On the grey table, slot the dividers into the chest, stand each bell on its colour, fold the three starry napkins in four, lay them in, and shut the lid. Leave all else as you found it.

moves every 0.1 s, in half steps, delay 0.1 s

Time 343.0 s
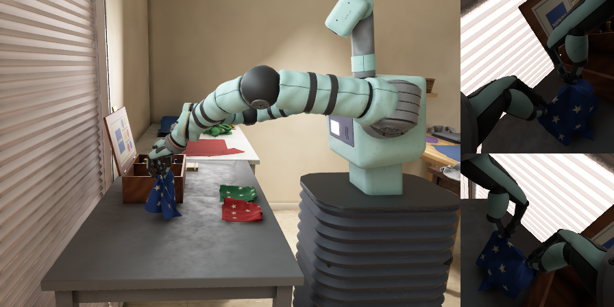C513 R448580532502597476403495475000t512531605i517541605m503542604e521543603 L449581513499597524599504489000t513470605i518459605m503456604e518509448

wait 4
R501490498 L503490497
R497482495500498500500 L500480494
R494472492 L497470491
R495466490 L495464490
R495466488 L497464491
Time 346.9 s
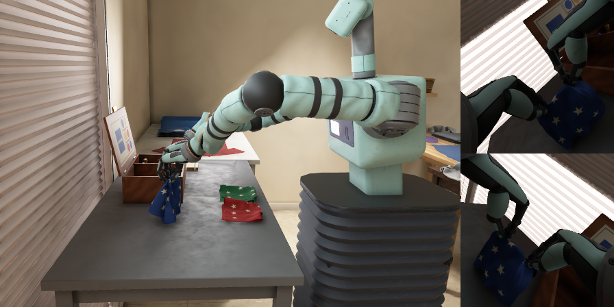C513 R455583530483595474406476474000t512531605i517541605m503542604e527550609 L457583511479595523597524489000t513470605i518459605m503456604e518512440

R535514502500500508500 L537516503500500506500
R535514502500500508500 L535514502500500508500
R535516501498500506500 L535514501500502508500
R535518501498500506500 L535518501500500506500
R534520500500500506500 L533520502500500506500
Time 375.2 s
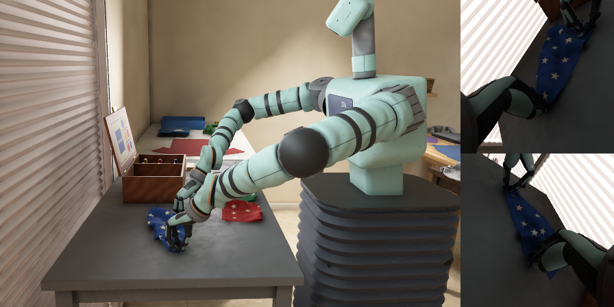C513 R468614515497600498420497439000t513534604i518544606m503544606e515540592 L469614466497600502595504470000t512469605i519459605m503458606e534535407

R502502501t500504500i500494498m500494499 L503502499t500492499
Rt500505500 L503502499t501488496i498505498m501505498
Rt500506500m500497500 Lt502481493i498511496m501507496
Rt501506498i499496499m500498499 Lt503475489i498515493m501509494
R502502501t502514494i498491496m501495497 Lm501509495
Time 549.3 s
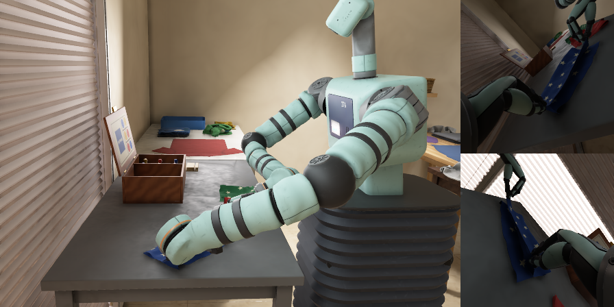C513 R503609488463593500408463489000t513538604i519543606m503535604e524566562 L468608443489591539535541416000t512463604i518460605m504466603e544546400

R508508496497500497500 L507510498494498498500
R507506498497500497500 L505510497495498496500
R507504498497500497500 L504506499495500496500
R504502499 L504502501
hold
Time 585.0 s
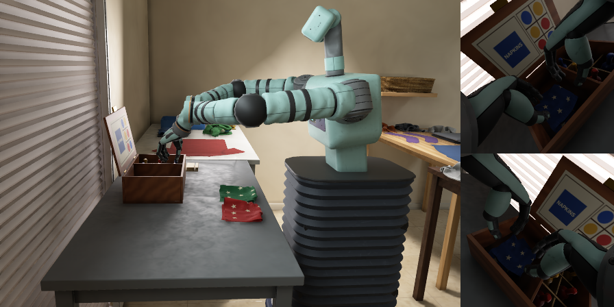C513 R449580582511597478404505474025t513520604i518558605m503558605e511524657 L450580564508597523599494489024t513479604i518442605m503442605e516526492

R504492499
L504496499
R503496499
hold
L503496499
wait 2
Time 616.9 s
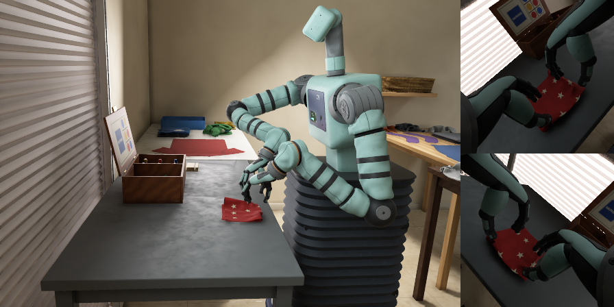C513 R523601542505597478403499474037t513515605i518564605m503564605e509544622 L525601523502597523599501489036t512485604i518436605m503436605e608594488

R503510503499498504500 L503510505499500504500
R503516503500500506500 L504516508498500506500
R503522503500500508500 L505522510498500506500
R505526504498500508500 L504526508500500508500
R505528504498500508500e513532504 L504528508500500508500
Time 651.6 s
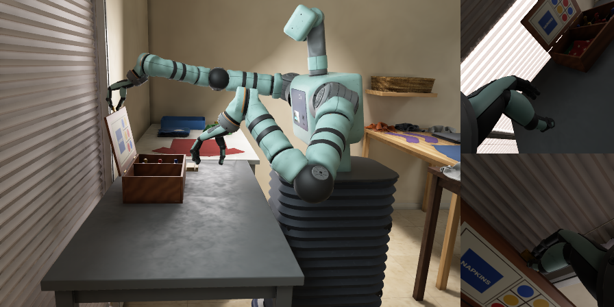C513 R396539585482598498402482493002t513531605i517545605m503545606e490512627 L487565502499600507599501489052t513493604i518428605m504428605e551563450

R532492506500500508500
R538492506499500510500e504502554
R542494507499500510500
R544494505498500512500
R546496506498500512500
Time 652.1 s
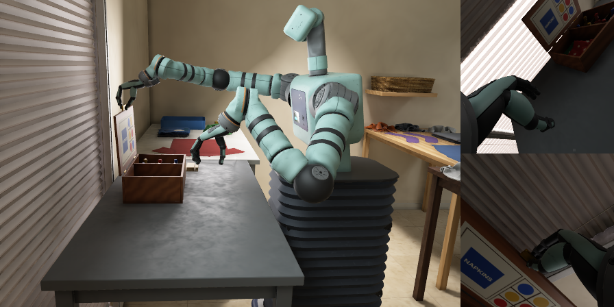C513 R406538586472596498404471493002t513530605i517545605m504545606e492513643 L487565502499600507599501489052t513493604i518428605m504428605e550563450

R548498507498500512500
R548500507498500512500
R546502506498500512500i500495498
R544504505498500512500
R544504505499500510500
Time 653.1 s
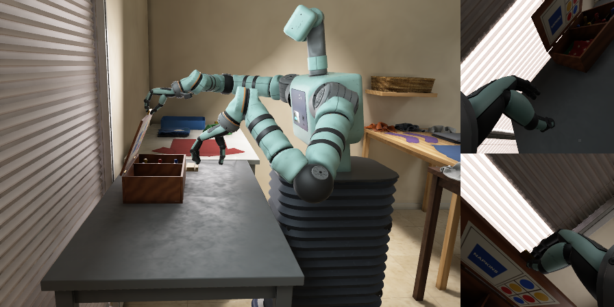C513 R429542588449586496414449494002t513530605i518544605m504544606e498519661 L487565503499600507599501489052t513493604i518428605m504428605e550563450

R539514504499500510500
R537516503499500510500
R532514504499502510500
R529512503500502508500
R522510503500500506500i500497499m500493496
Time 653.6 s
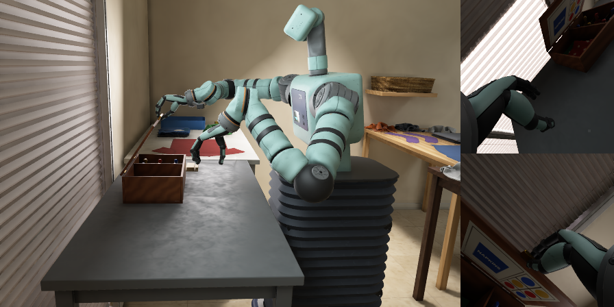C513 R437546588441581496419441495002t513530605i518544605m504544606e500524664 L487565503499600507599501489052t513493604i518428605m504428605e551563450

R516506503499500504500
R508500500499500502500
hold
hold
R506500500499500502500
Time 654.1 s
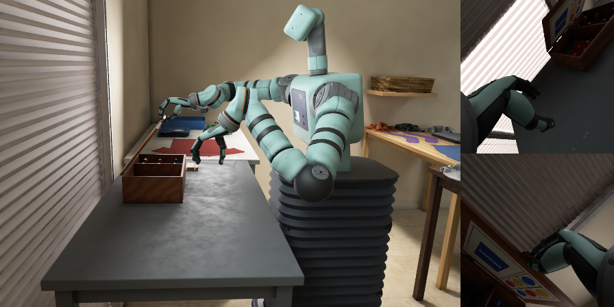C513 R439548588439579495421439495002t513530605i518544605m504544605e501527665 L487565503499600507599501489052t513493604i518428605m504428605e551563450

R513504500501500504500
R518510502500500506500
R525514501500500508500e503514503
R529518501500500508500
R529522501499500510500
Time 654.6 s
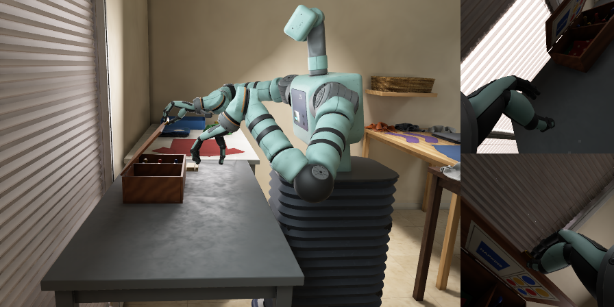C513 R443551589435576495424435494002t513530605i518544605m504544605e502529666 L487565503500600507599501489052t513493604i518428605m504428605e550563450

R531526501498500512500
R533530502498500512500
R531530501500500513500
R529532503500500513500
R527532502498500512500e509530499
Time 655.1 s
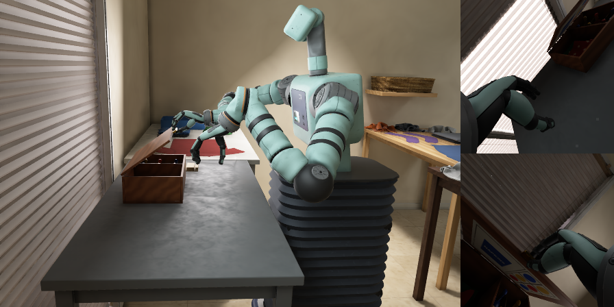C513 R451560589427568495433426495002t513530605i518544605m504544605e504539667 L487565503499600507599501489052t513493604i518428605m504428605e550563450

R527534502498500512500e509530499
R525536501498500512500e511532497
R523536501498500512500
R521534500498500512500
R518532502499500510500
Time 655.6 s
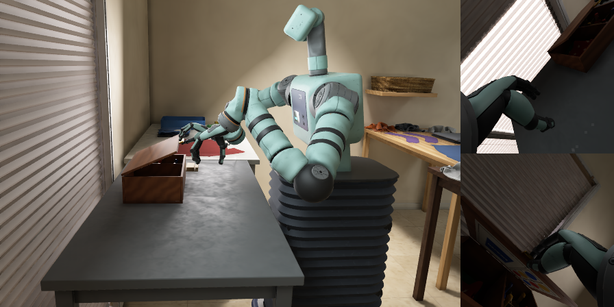C513 R457570590419558494442419496002t512529605i518544605m504543605e508548667 L487565503499600507599501489052t513493604i518428605m504428605e550563450

R515530500499500510500
R515530500499500510500e507522492
R513530500499500510500e505520491
R510528501500500508500e505520491
R508524500500500506500
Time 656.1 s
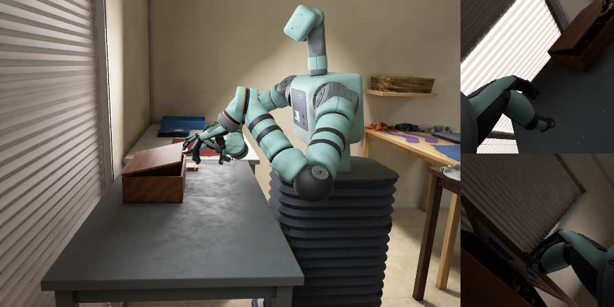C513 R460580590413549493451413496002t512529605i518544605m504543605e511557665 L487565503499600507599501489052t513493604i518428605m504428605e550563450

R506520500500500506500
R506518500498500506500
R506516500499500504500
R504514499499500504500t502515495i500499500
R504512499499500504500
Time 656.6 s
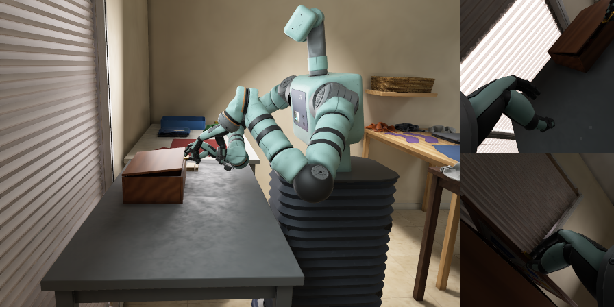C513 R461585590411544493456410496003t512529605i518544604m504543605e513560664 L487565503499600507599501489052t513493604i518428605m504428605e550563450

R504510499
R502506501499500502500
R502502501
hold
hold
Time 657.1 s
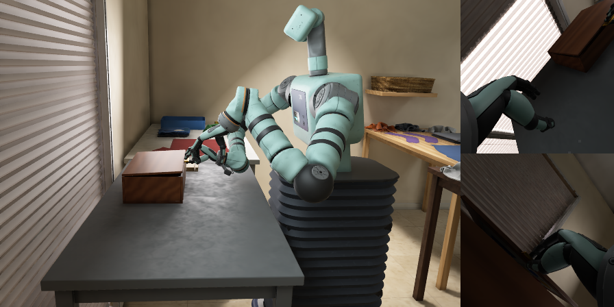C513 R462587590409542493458409497003t512529605i518544605m504544605e514563663 L487565503499600507599501489052t513493604i518428605m504428605e550563450

hold
R503498499
R503502499
R503504499499500502500
R503504499
R503502499
R502502501498500499500
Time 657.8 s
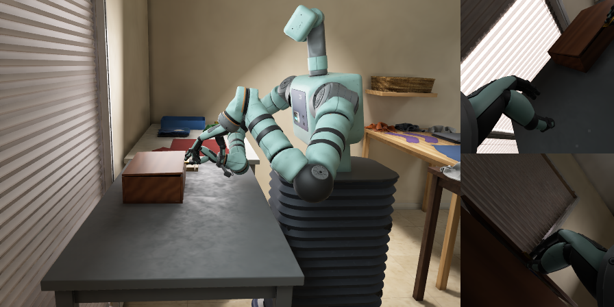C513 R462589590409541493460409497003t512529605i518544605m504544605e514564663 L487565503499600507599501489052t513493604i518428605m504428605e550563450

R500502500
R501502498500500500500
R503502499499500502500
R502502501t503515495m500494497
R502502501e495496494
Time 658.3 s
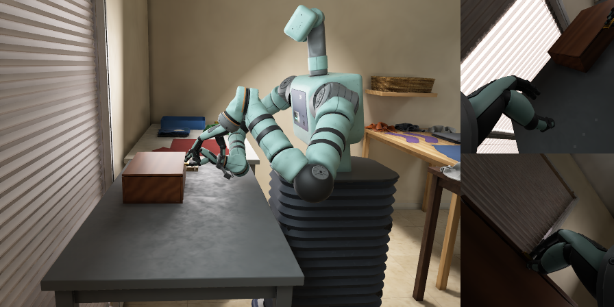C513 R462590590408539493461408497003t512528605i518544605m504544605e515565662 L487565503499600507599501489052t513493604i518428605m504428605e550563450

R503502499
R500500500
R500502500
R500502500
hold
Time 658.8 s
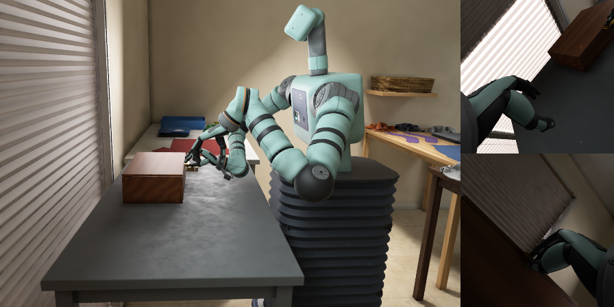C513 R462591590408539493461408497003t513529605i518545605m503545605e514564661 L487565503499600507599501489052t513493604i518428605m504428605e550563450

R500502500
Ri499496499m501492497
hold
R500498500500500500500
hold
R500498500
hold
R502496501500500500500
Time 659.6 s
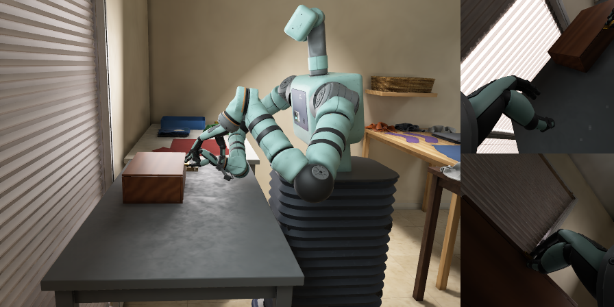C513 R462591590408538493462408497003t513530605i517545606m503545605e514565661 L487565503499600507599501489052t513493604i518428605m504428605e550563450

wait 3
R502498501t502510497i500498499m501494498
R500500500499500497500t500503499i500499499m500498499
Rt500499500i500501500m500501500
R500502500499500497500t500499500i500501500m500502500
Rt500498500i500502500m500502500
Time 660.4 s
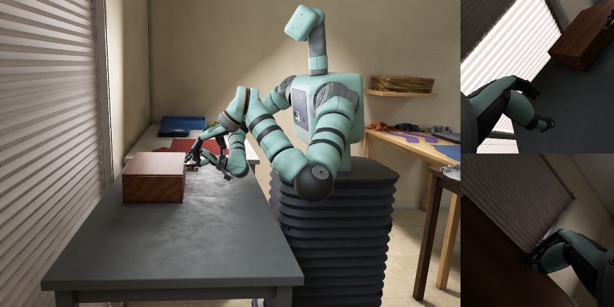C513 R462591590408539493461408497005t513528605i518546605m503546606e515565661 L487565503499600507599501489052t513493604i518428605m504428605e550563450

Rt500497500i500502500m500503500
Rt500494500i500507500m500508500
Rt500491500i500513500m500514500
Rt500494499i500511499m500515500
Ri500506499m500507500
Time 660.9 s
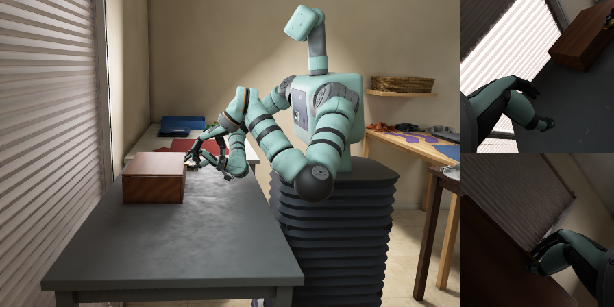C513 R462592590408539493461408497019t513523605i518554606m503554605e515565661 L487565503499600507599501489052t513493604i518428605m504428605e550563450

R502496501i500501500m500500501
Rm500497500
R502496501m500498500
Ri500499500
R504496501
hold
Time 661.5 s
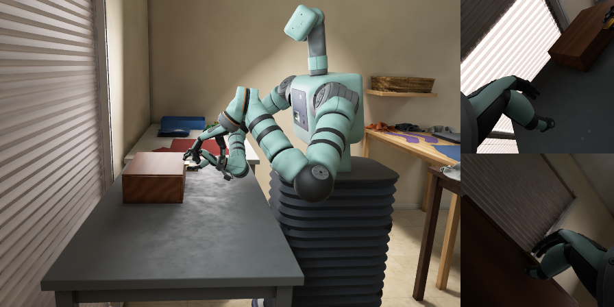C513 R462591590408539493461408497027t513519604i518559605m503559605e515565661 L487565503499600507599501489052t513493604i518428605m504428605e550563450

hold
R502496501
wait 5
R500498500
hold
hold
R504496501t500499500i500501500m500501500
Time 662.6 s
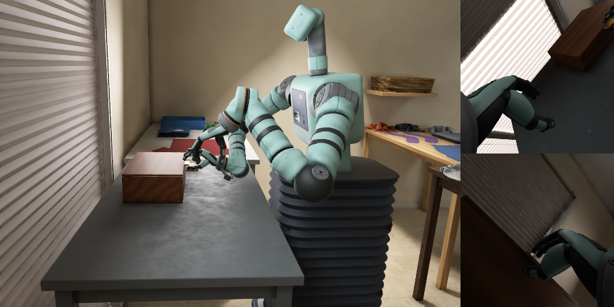C513 R462591590408539493461408497027t513519604i518559605m503559605e515565661 L487565503499600507599501489052t513493604i518428605m504428605e550563450

R510494501t500493500i500507500m500507500
R518492502501500498500t500488500i500513500m500512500
R530490505501500496500t500489500m500511500
R538488506501500496500
R541490504500500492500e507498513
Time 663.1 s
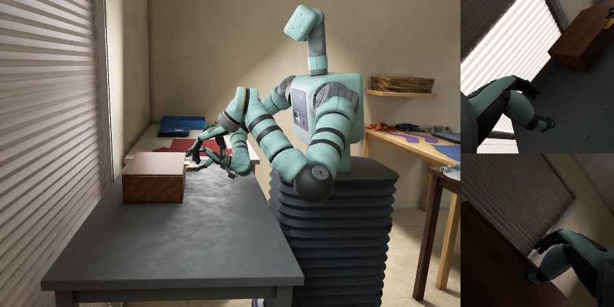C513 R468590590409542493458409497051t513508604i518571605m503571605e517566664 L487565503499600507599501489052t513493604i518428605m504428605e550563450

R537492503502498486500
R533492502504498480500
R533494502506498475500 L502498501
R531496501506498475500
R530496499506496475500
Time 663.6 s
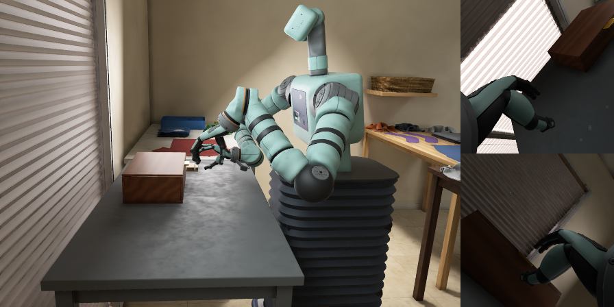C513 R477589591418557494443418493052t513507604i518572605m503572605e518564667 L487565503499600507599501489052t513493604i518428605m504428605e550563450

R527494500506496475500
R525494501504496474500e495488509
R523496499504494474500e493484508
R521494498504494474500e496486507
R521494500504494474500e498486508
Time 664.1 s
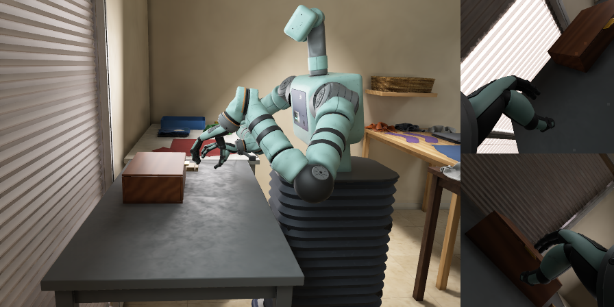C513 R485589590438578493423438486053t513507604i518572605m503572605e518561670 L487565503499600507599501489052t513493604i518428605m504428605e550563450

R519496500503494476500e496486507
R516496501503496478500e494486505
R515496500502496480500e498492506
R511496499500496485500e515514505
R508496500501498490500e532532506
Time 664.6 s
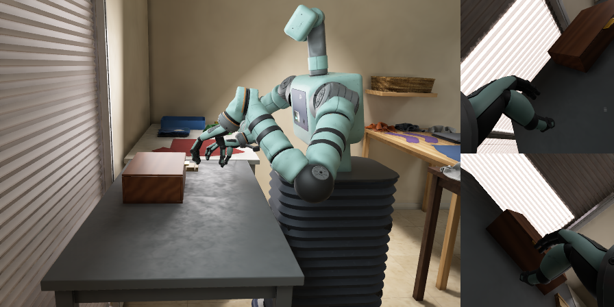C513 R489589590454589493414454481053t513507604i518572605m503572605e518559672 L487565503500600507599501489052t513493604i518428605m504428605e550563450

Re524524503
hold
hold
hold
hold
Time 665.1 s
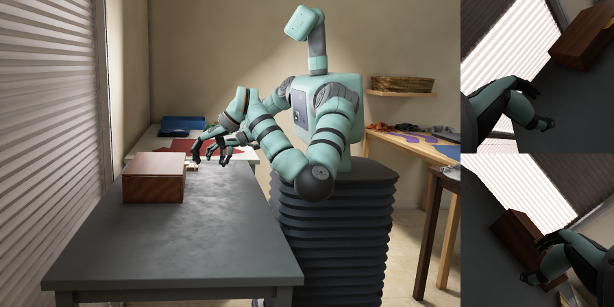C513 R490589590457590493412457480053t513507604i518572605m503572605e522563672 L487565503499600507599501489052t513493604i518428605m504428605e550563450

hold
hold
R502498501
hold
hold
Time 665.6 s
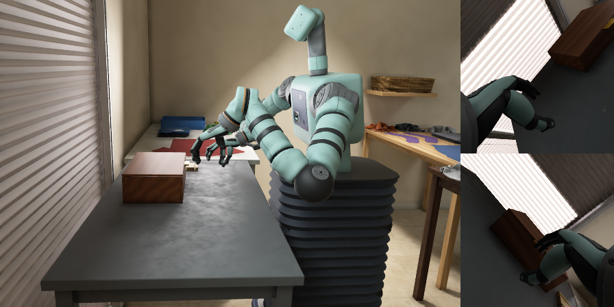C513 R490589590457590493412456480053t513507604i518572605m503572605e522563672 L487565503499600507599501489052t513493604i518428605m504428605e550563450

done
